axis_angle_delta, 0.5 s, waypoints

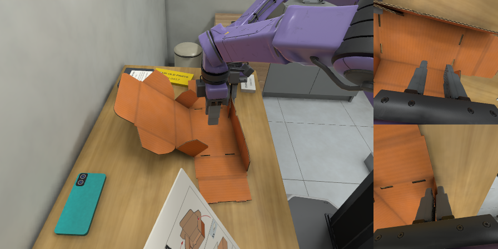R 477 -146 45, -5 25 -97, -98 -21 0, 10. L 527 12 108, -1 0 -100, -26 97 0, 34. Base. Camera 514 539 566, 12 -72 -69, -99 -16 0

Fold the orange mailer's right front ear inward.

right position: -2.7 -2.2 0.0; rotation: 0.00 0.03 -1.00 7.5; gripper: 2.4
left position: 2.3 0.9 0.6; rotation: -0.11 0.70 -0.70 5.9
base: 0.0 0.0 0.0
